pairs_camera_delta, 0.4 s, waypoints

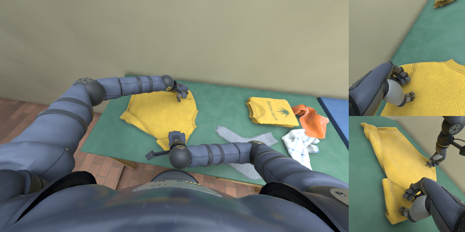R -6 145 595, -1 52 86, -8 -85 52, 22, tips 15 29 124, 21 65 126, 4 66 125, -12 62 121, -28 64 110. L 49 -114 757, 2 52 85, -71 61 -35, 28, tips 15 -25 125, 21 -67 125, 4 -68 125, -12 -68 121, -27 -70 110. Base. Head 3 58. Camera 1409, 0 -53 -85

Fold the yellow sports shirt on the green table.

R: position x=+8 y=-24 z=-25 rotation rx=+0.1 ry=+0.1 rz=+0.0 grip=+8 thumb thumb_x=+0 thumb_y=-5 thumb_z=+0 index index_x=+0 index_y=+5 index_z=+0 middle middle_x=+0 middle_y=+4 middle_z=+0 ring ring_x=+0 ring_y=+8 ring_z=+0 little little_x=+0 little_y=+8 little_z=+0 | L: position x=-17 y=-22 z=-28 rotation rx=+0.2 ry=-0.2 rz=-0.5 grip=+3 thumb thumb_x=+0 thumb_y=+1 thumb_z=-1 index index_x=+0 index_y=-2 index_z=+0 middle middle_x=+0 middle_y=-2 middle_z=+0 ring ring_x=+0 ring_y=-2 ring_z=+0 little little_x=+0 little_y=-2 little_z=+0 | base forward=+0 left=+0 turn_left=+0.0 | head pan=-0.2 tilt=+0.0
